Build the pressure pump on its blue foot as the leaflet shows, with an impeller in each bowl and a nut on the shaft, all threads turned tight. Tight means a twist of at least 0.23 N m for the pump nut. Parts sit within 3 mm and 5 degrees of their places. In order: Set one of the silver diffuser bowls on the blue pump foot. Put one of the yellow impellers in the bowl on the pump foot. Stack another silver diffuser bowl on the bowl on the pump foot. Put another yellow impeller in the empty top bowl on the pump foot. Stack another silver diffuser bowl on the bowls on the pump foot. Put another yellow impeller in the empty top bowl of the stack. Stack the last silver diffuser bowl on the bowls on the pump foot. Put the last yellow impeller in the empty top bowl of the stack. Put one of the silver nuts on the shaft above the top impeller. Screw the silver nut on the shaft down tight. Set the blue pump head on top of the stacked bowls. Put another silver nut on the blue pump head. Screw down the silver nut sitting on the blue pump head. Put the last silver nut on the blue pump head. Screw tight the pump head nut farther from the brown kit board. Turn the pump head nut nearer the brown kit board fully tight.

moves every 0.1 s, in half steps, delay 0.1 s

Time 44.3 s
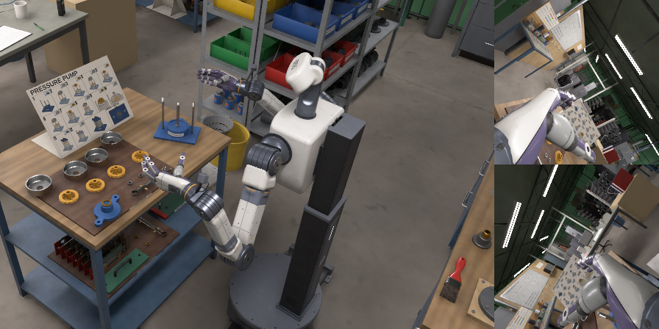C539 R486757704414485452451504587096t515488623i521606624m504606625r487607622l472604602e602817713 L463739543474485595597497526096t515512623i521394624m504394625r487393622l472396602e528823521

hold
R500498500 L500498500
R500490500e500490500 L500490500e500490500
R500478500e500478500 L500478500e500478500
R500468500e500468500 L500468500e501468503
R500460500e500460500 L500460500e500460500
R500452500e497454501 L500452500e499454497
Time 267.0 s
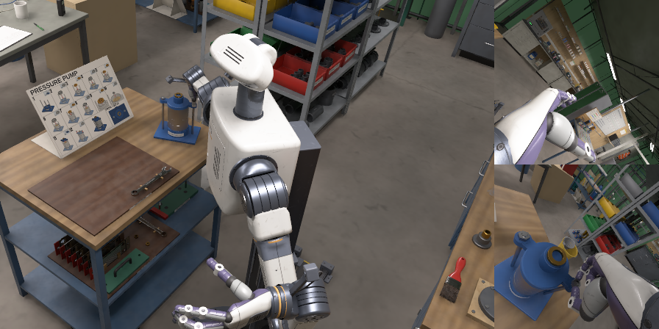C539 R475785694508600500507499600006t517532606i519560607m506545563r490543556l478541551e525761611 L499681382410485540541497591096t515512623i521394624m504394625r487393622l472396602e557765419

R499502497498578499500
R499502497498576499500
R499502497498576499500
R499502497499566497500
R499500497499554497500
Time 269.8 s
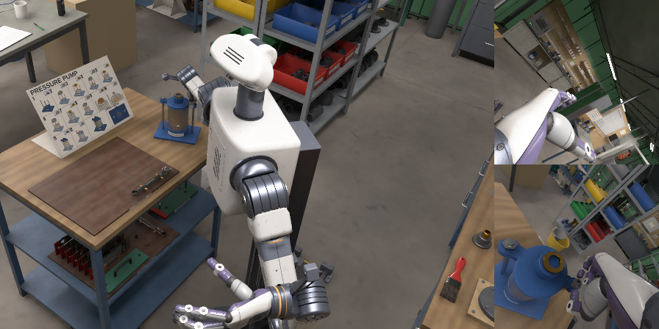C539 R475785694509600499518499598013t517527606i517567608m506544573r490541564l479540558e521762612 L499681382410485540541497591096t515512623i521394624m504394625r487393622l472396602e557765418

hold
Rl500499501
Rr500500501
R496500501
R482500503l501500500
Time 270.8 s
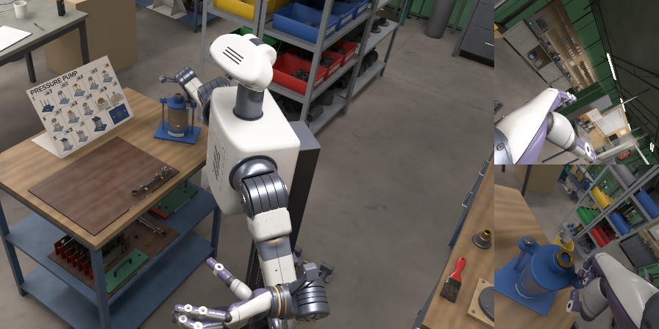C539 R471786690508600499513500599013t517527606i517567608m506544574r490540566l479539559e521763610 L498681382410485540541497591096t515512623i521394624m504394625r487393622l472396602e557765418

R530500506
R533500496
R529500482
R520500498i500496499
R513500542
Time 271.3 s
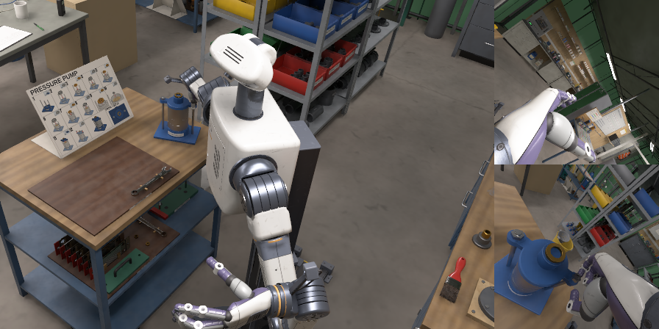C539 R477786690508600499513500599015t517527606i517569609m506544574r490541566l479539559e524763609 L499681382410485540541498591096t515512623i521394624m504394625r487393622l472396602e557765418

R502500558e490478537
R492502531i500501500
R483502501t501501500i500501500
R475500494
R469498504t505501500
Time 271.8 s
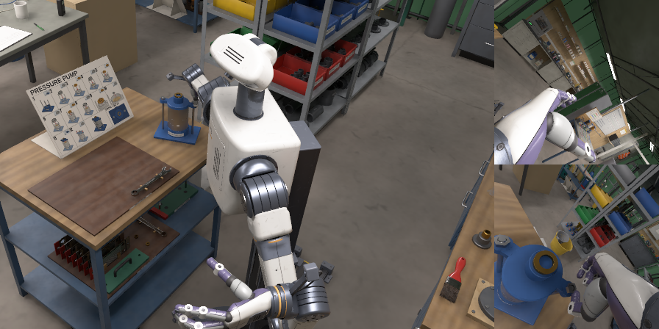C539 R478786697509600499514500599014t514527607i517567608m506544574r490541566l479539559e523761613 L499681382410484540541498591096t515512623i521394624m504394625r487393622l472396602e557765419

R469500517
R472502503t507503498
R480504466
R495504450t501503498
R509498472t498500500
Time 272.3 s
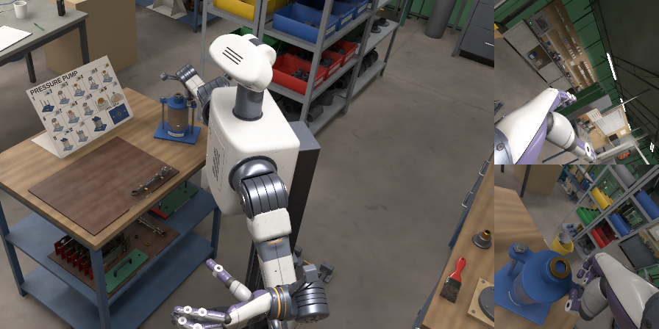C539 R472786694508600499513500599013t520528606i517567608m506544574r490541566l479539559e520762613 L498681382410485540541497591096t515512623i521394624m504394625r487393622l472396602e557765419

R520496498
R528500503
R529502495i500497499
R525502483i500496499
R519500500
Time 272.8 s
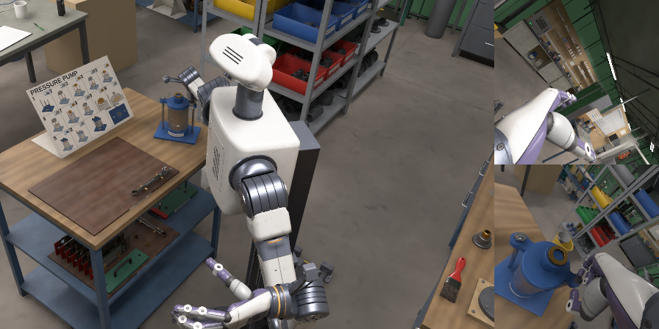C539 R476786691508600499513500599014t518528606i517569608m506544574r490541566l479539559e523763609 L498681382410485540541497591096t515512623i521394624m504394625r487393622l472396602e557765419

R514498540i500495499
R505498554
R492502529i500501500e492488523
R480502502
R472498495
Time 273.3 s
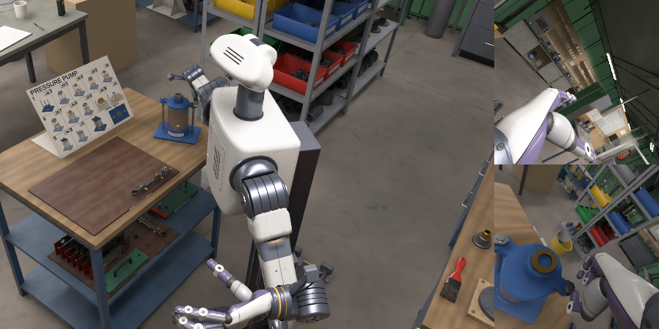C539 R478786697509600499514500599013t515526607i518565607m506544574r490541566l479539559e523761612 L499681382410485540541497591096t515512623i521394624m504394625r487393622l472396602e557765419

R469498504t504501500
R468500519t505501499
R473502506t506502498
R482504467t505504497
R496504448t501503498
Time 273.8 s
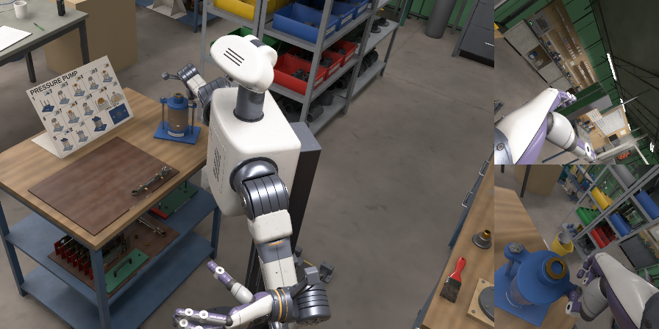C539 R472785697508600500513499599015t518526607i517567608m506544574r490541566l479539559e520761614 L499682381410484540541497591096t515512623i521394624m504394625r487393622l472396602e557765418

R509498472t499500500
R520496496t498500501
R527500502t498499501
R529500495i500496499
R525500483
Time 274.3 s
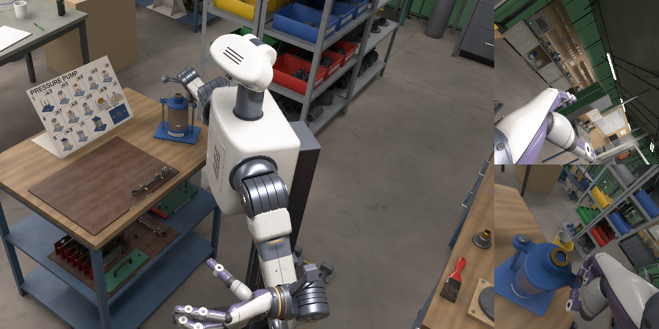C539 R474786691508600499513500599014t518528606i517569608m506544574r490541566l479539559e523763610 L498681382410485540541497591096t515512623i521394624m504394625r487393622l472396602e557765418

R519500500i500495499
R514500540
R505498556e492478535
R491500528i500501500
R480502502
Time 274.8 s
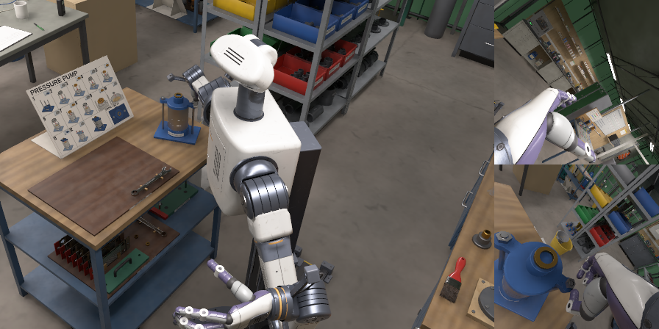C539 R479786696508600499514500599013t517527607i517565608m506544574r490541566l479539559e524761612 L499681381410484540541497591096t515512623i521394624m504394625r487393622l472396602e557765418

R472500495
R469500504t505501499
R469500517
R472502503t507503498
R477502467t506505497
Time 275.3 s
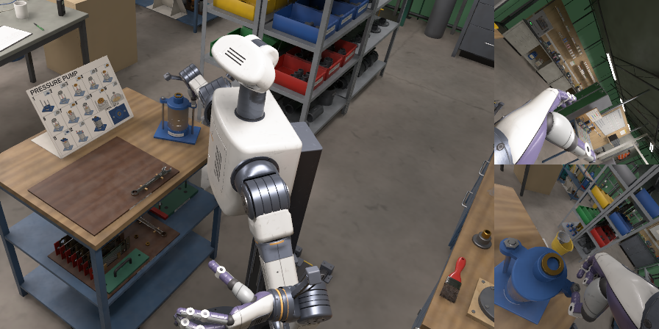C539 R475786696508600499513500599016t514524608i517566608m506544574r490541566l479539559e521760614 L499682380410484540541497591096t515512623i521394624m504394625r487393622l472396602e557765419

R493504451t502503498
R511498472t499500500
R523496495t498499501
R529498501
R529500495t498499500
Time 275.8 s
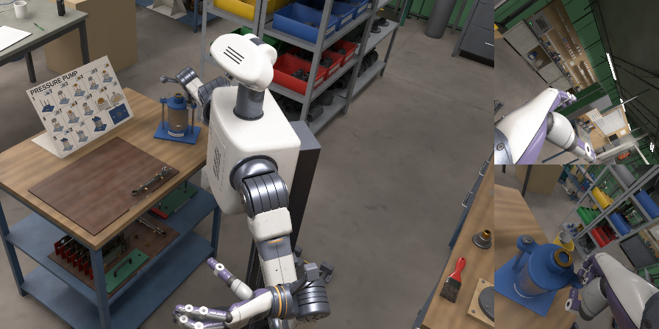C539 R473786691508600499513500599013t519528606i518569609m506544574r490541566l479539559e522762611 L499681382410485540541497591096t515512623i521394624m504394625r487393622l472396602e557765419

R525500483i500496499
R519500500
R514498540i500495498
R505498556i500497499
R491502528i499500500e492488523
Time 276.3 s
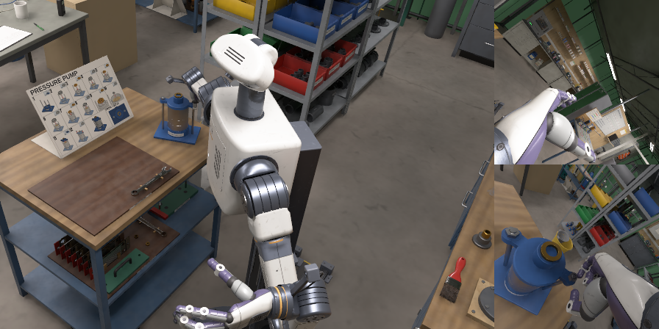C539 R479786693508600499514500599013t517527606i517566608m506544574r490541566l479539559e524762610 L499681381410484540541497591096t515512623i521394624m504394625r487393622l472396602e557765419

R483502501i500501501
R474500496t503501500
R467500504t505500501
R465500516t507500501
R469502511t509501500
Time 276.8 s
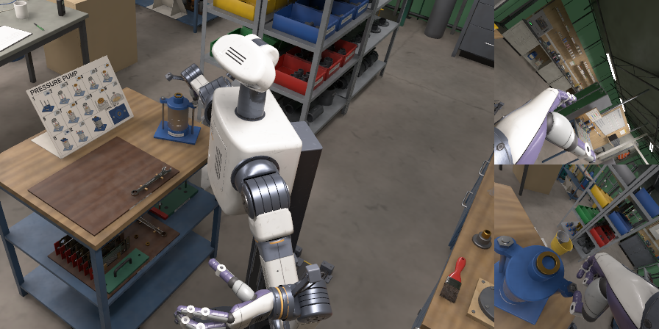C539 R477786696509600499514500599013t510527607i518566608m506544574r490541566l479539559e522760614 L500681381410484540541497591096t515512623i521394624m504394625r487393622l472396602e557765419

R474504489t513502499
R484506480t515504498
R503506486t511504497
R515500492t500501499
Rt496499500
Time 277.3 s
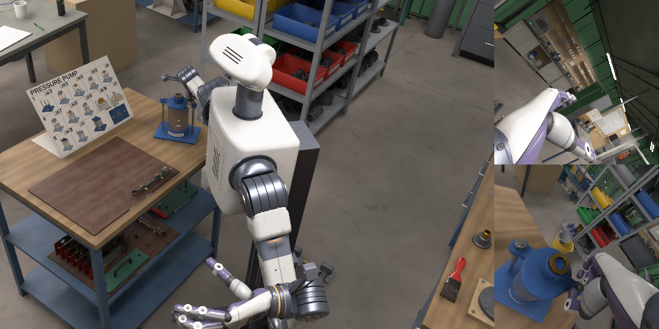C539 R473786695508600499513500599012t522528606i518566608m506544574r490541566l479539559e522761612 L498681382410485540541497591096t515512623i521394624m504394625r487393622l472396602e557765419

hold
hold
hold
Rt499500500
hold
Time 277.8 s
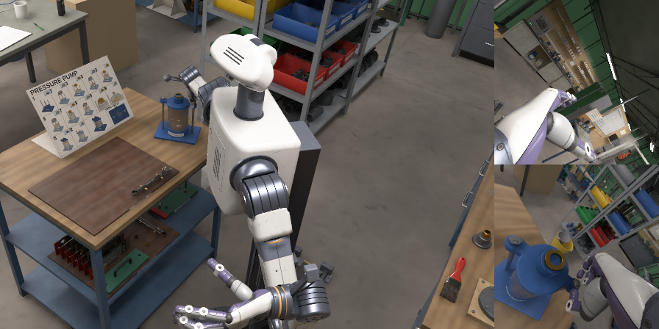C539 R475786694508600499513500599013t518527606i518566608m506544574r490541566l479539559e523761612 L499681382410485540541497591096t515512623i521394624m504394625r487393622l472396602e557765419

R496500499
R485500499
R478500491499500497500
R482502473
R496502473
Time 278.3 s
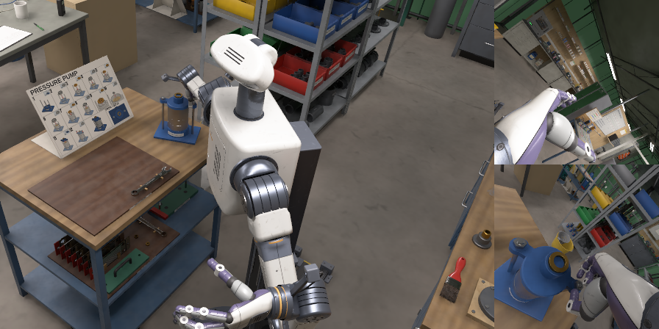C539 R473786693509600499514500599013t517528606i518566608m506544574r490541566l479539559e521762612 L499681382410484540541497591096t515512623i521394624m504394625r487393622l472396602e557765418

R511500491
R523498506500500500500
R534500505i499499499
R539500496
R538500481
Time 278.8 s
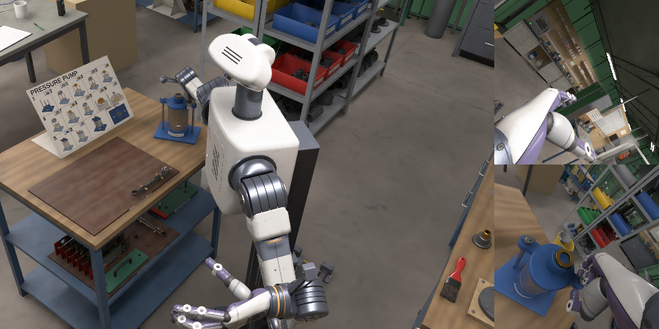C539 R473786691509600499512500599014t517528606i518568609m506544574r490541566l479539559e522762611 L498681382410485540541497591096t515512623i521394624m504394625r487393622l472396602e557765419

R526498498i499496499
R516498541
R502500558i500498499e491480535
R488504530e493488521
R481502500i500501500
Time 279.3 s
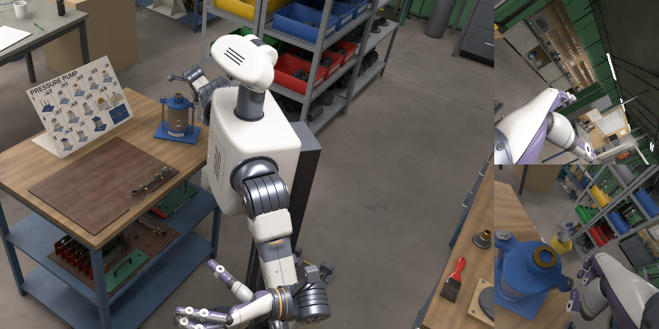C539 R479786696509600499513500599013t517527606i517566607m506544574r490541566l479539559e524761612 L499681381410484540541497591096t515512623i521394624m504394625r487393622l472396602e557765419

R475500494t503501500i500501501
R471500505
R469500517t506501499
R472502503t508502499
R477504467t508504497
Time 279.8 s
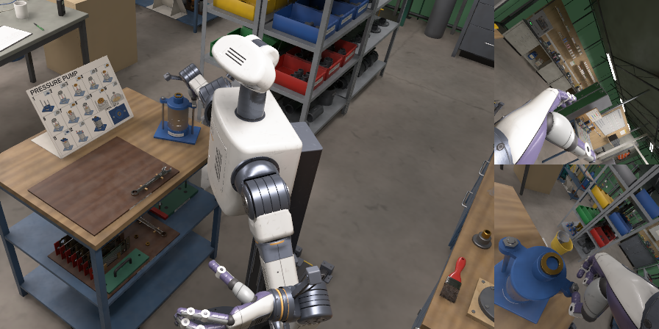C539 R475785696509600498513500599016t513524608i517567608m506544574r490541566l479539559e521760614 L499682380410484540541497591096t515512623i521394624m504394625r487393622l472396602e557765419

R492506453
R511500474t499501500
R521498494t497500501i500497499
R528498499i500497499
R528500492t498499500i500495498
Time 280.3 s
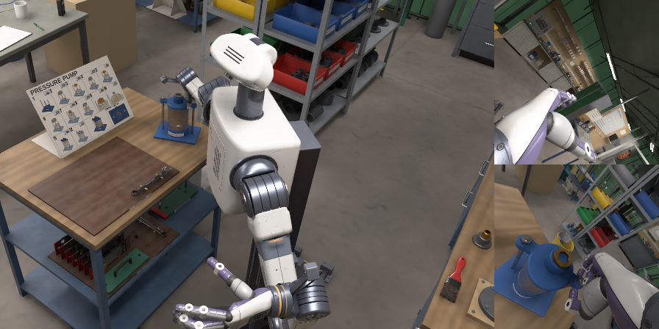C539 R473786691509600499513500599014t519528606i517570609m506544574r490541566l479539559e522762611 L499681382410485540541497591096t515512623i521394624m504394625r487393622l472396602e557765419

R525502483i500494498
R519502500
R513500542i501494498
R503498556i500497499
R491500527i500501500
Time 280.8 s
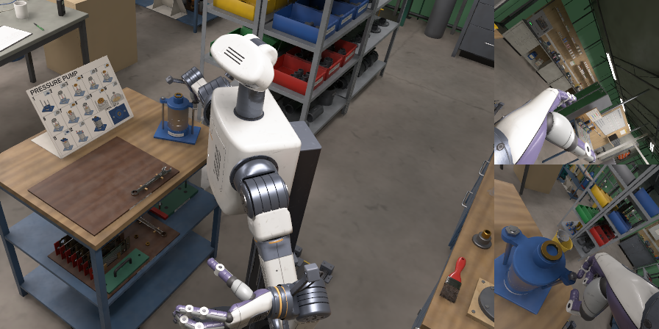C539 R479786693509600499513500599012t517527606i518565607m506544574r490541566l479539559e525762610 L499681381410484540541497591096t515512623i521394624m504394625r487393622l472396602e557765419

R481502500e496498505
R474500496i500502501
R471500505t504500500
R469500517t507501500
R470502503
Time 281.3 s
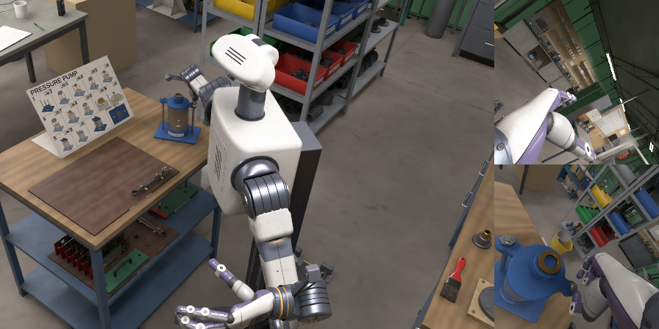C539 R477786696510600498513500599014t511526607i518566608m506544574r490541566l479539559e522760614 L500681381410484540541497591096t515512623i521394624m504394625r487393622l472396602e557765419

R473504466t510504497
R490508454
R508502475t500501499
R522496497t497500500i499501500
R532498500t497499501
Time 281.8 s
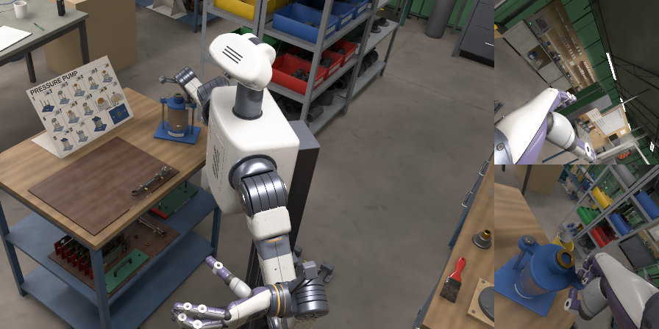C539 R472786691509600499513500599012t521528606i518567608m506544574r490541566l479539559e522762611 L498681382410485540541498591096t515512623i521394624m504394625r487393622l472396602e557765419

R534500492
R525500481i500496499
R517500499i500496499
R513500542i500495499
R505500556
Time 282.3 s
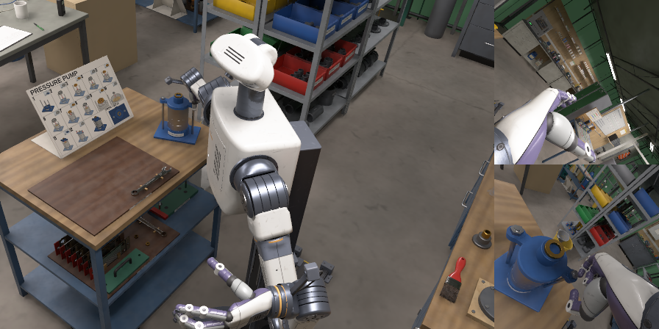C539 R478786690509600499513500599014t518527607i517568608m506544574r490541566l479539559e525762609 L499681382410484540541498591096t515512623i521394624m504394625r487393622l472396602e557765419

R492502529i500499500
R481502500i500501500
R474500496e489498507
R469498504
R469500517t506501499
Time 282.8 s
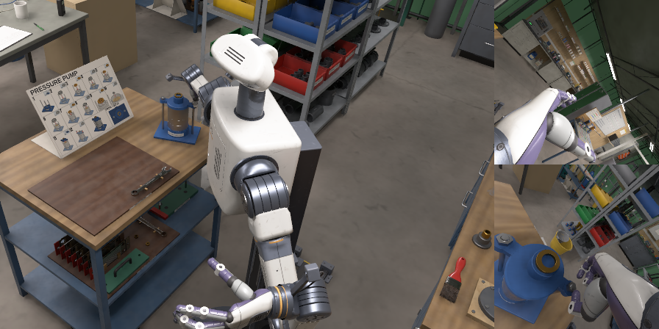C539 R477786696509600498513500599013t513527607i517566608m506544574r490541566l479539559e523761613 L499681382410484540541497591096t515512623i521394624m504394625r487393622l472396602e557765419

R472502503
R476504465t508504497
R492506453t504504497
R509500473t500501499
R522498497t498500501
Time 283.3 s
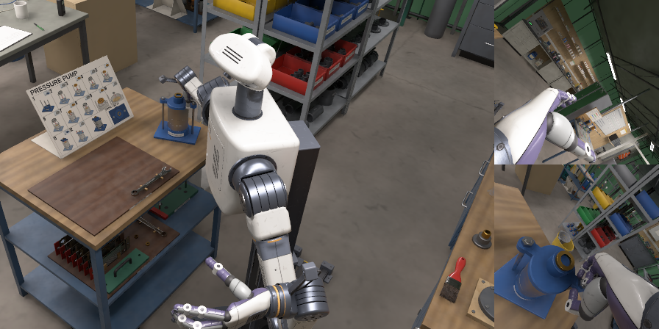C539 R472787692509600499513500599012t520528606i518566607m506544574r490541566l479539559e522762611 L498681383410485540541498591096t515512623i521394624m504394625r487393622l472396602e557765419

R532500500t497499501
R534502492
R530502480i499495499
R522502499
R513500542i500495499
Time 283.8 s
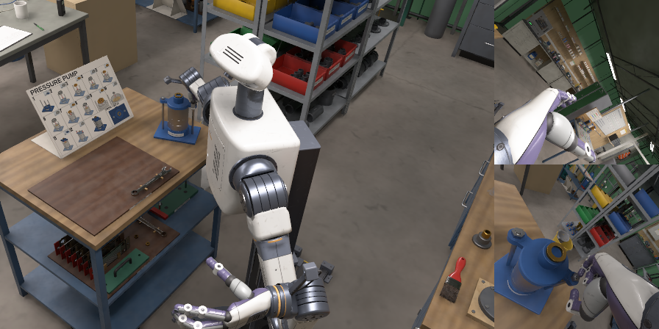C539 R477786690509600499513500599014t518528606i517569608m506544574r490541566l479539559e525762609 L499681382410485540541498591096t515512623i521394624m504394625r487393622l472396602e557765419

R503500556e491480535
R491500528i500501500
R481502500
R474500496
R469500504t504500500
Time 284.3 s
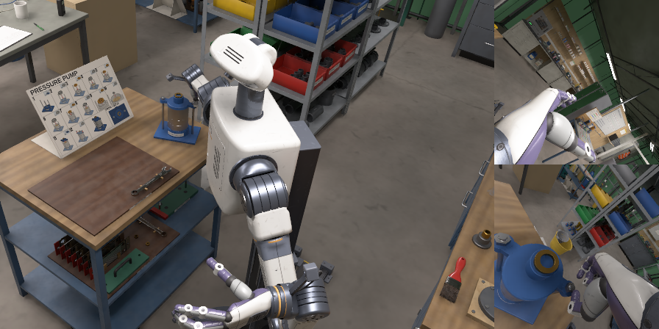C539 R478786696510600498513500599013t514527606i517566607m506544574r490541566l479539559e524760613 L499681382410485540541498591096t515512623i521394624m504394625r487393622l472396602e557765419

R467500516t506500500
R470500509
R475502487t512501499
R482504477t515502498
R493502483t516502498
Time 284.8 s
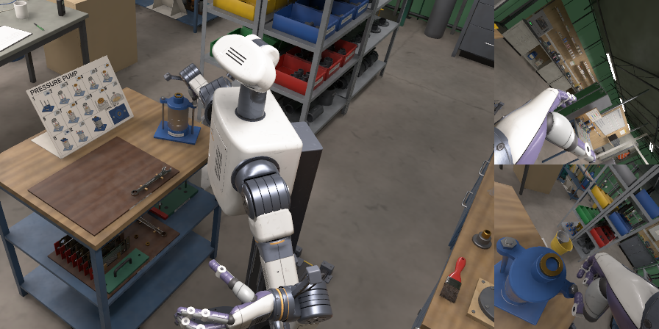C539 R476786696509600499513500599013t508527607i517567607m506544574r490541566l479539559e522760614 L500681381410484540541497591096t515512623i521394624m504394625r487393622l472396602e557765419

R509502492t505501499
R512498496t498500500
Rt495499501
hold
R499502502
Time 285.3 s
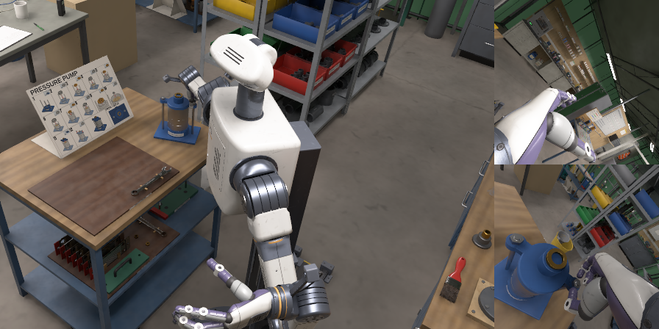C539 R475786693509600499513500599013t520528606i517567607m506544574r490541566l479539559e523761612 L499681381410484540541497591096t515512623i521394624m504394625r487393622l472396602e557765419

R496502501t499500500
R487502502
R477500501499500502500
R480500485
R489502471
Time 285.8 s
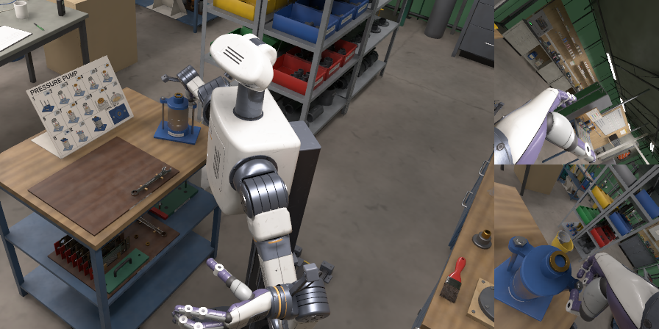C539 R473786694509600499513500599013t518528606i517567607m506544574r490541566l479539559e521761613 L499681382410485540541497591096t515512623i521394624m504394625r487393622l472396602e557765419

R502502482
R515500501
R527500507
R535500501e525496496
R537500489
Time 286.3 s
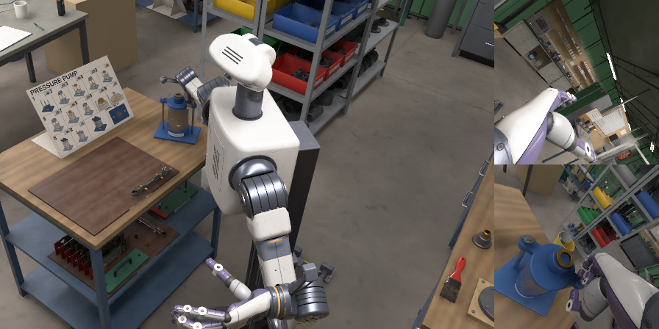C539 R472786691508600499512500599013t518528606i518567607m506544574r490541566l479539559e522762611 L498681382410485540541497591096t515512623i521394624m504394625r487393622l472396602e557765419

R540500486
R542502518i498498501
R542504550i498494500
R511500542i499496500
R484502511i500499499
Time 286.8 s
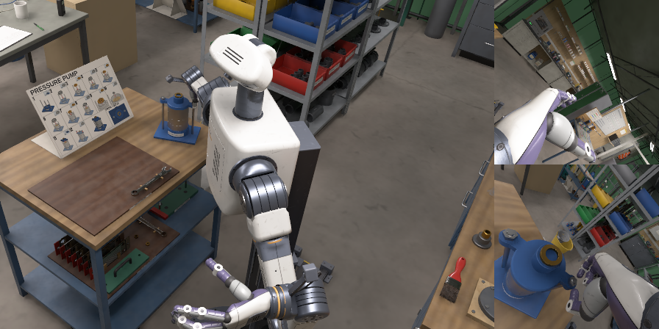C539 R479786695509600498513500599013t518527606i517567608m506544574r490541566l479539559e525761612 L499681381410484540541497591096t515512623i521394624m504394625r487393622l472396602e557765418

R470504496
R466502499i500501500
R467500510t506499501
R466500512
R465502480
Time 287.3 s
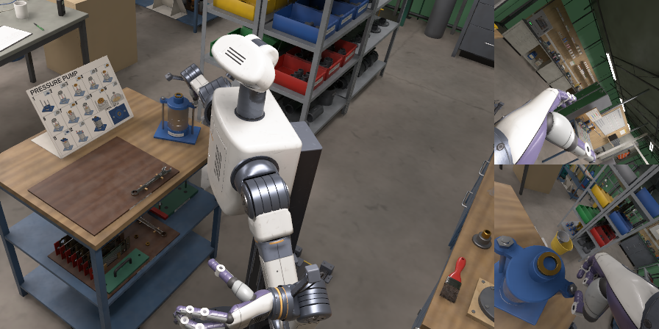C539 R477786697509600498514501599012t508528606i517566608m506544574r490541566l479539559e522760614 L500681381410484540541497591096t515512623i521394624m504394625r487393622l472396602e557765418

R465506446t512500500
R473504453t515498501
R501500485
R520502498t500499500
R530502497t497500500i501493498e521496494
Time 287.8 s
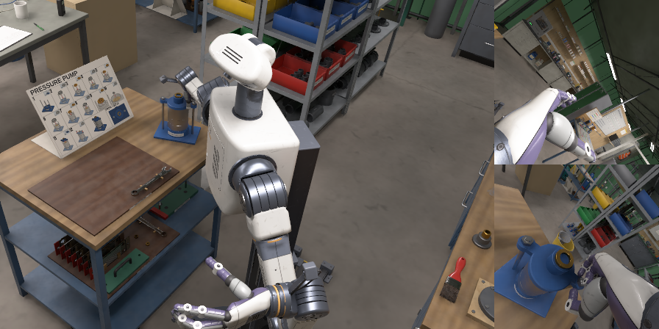C539 R472786691508600499513500599015t520528606i517572609m506544574r490541566l479539559e522762611 L498681382410485540541497591096t515512623i521394624m504394625r487393622l472396602e557765418

R527504488i501494498
R520504484i500493498
R508502501
R501500522i501494499
R490500524
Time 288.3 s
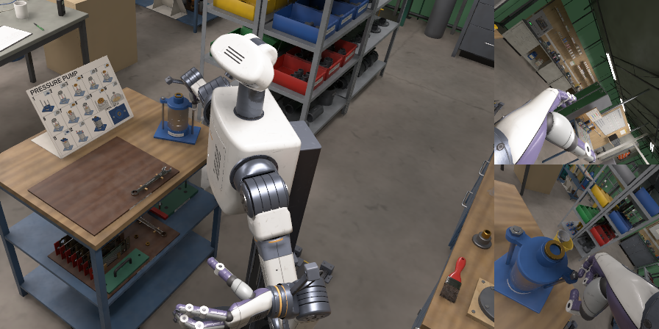C539 R478786691508600499513500599013t518527606i517567607m506544574r490541566l479539559e526762609 L499681382410485540541498591096t515512623i521394624m504394625r487393622l472396602e557765419

R482500515i500499500
R485502506i500503501
Ri499504501
hold
hold
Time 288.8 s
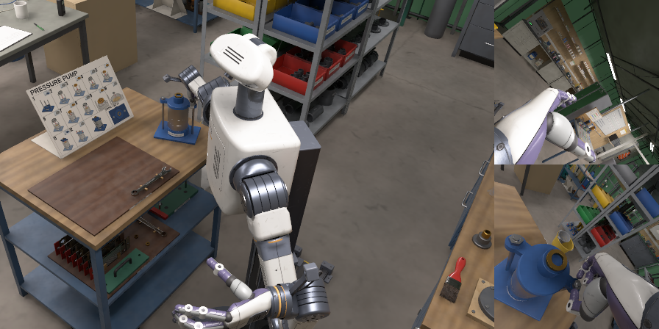C539 R475787694509600498513500599012t517528606i518565607m506544574r490541566l479539559e523761612 L499681382410485540541497591096t515512623i521394624m504394625r487393622l472396602e557765419

hold
R500498500500474500500
R500496500501444498500
R500494500500420500500
R500496500500406500500e580456506
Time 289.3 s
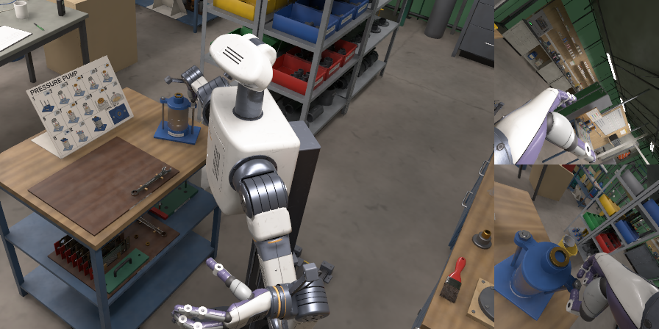C539 R475786694509600500495500600013t517528606i517567608m506544574r490541566l479539559e528760612 L498681382410485540541497591096t515512623i521394624m504394625r487393622l472396602e557765419

R500500500499398502500
R500500500499400502500
R499498502499410502500
R499498502501428503500
R499498502501458503500
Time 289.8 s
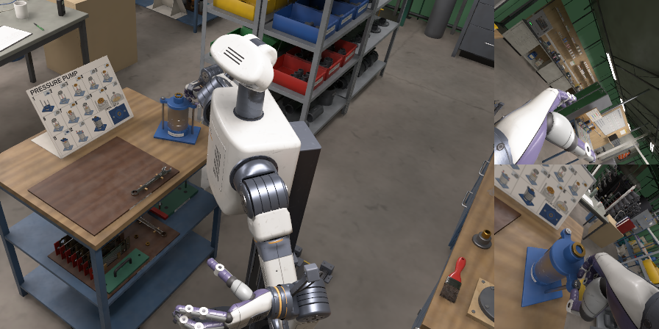C539 R475786694507600507423501564013t517528606i517567608m506544574r490541566l479539559e544747616 L499681382410484540541497591096t515512623i521394624m504394625r487393622l472396602e557765418

R500500500499484502500
R498500499
hold
hold
R496500499500498500500t500505500i501495500
hold
